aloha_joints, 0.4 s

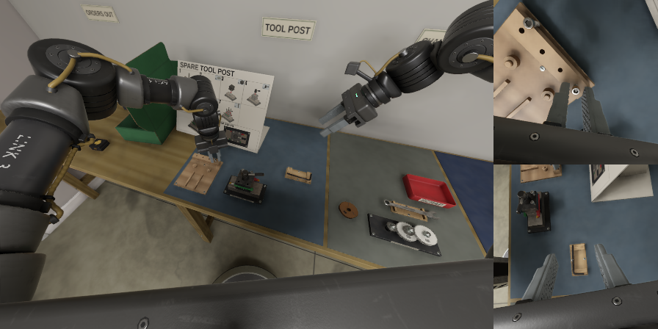R joints 111 60 -94 113 -64 25 81, 506 -269 244, 17 55 -82, 96 -29 0, 50. L joints 102 5 -122 80 -62 18 -1, 578 90 42, 0 0 -100, 23 -97 0, 18. Torso joints 731. Base. Head -4 51. Camera 126 -6 558, 62 -5 -78, -8 -100 0
[1.787, 0.087, -2.125, 1.390, -1.077, 0.307, -0.025, 0.16, 1.938, 1.054, -1.632, 1.976, -1.115, 0.432, 1.413, 0.46, 0.731, 0.000, 0.000, 0.000, -0.076, 0.897]

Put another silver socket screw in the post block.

[1.799, 0.089, -2.119, 1.393, -1.086, 0.316, -0.025, 0.00, 1.938, 1.055, -1.632, 1.976, -1.115, 0.432, 1.413, 0.46, 0.731, 0.000, 0.000, 0.000, -0.077, 0.897]
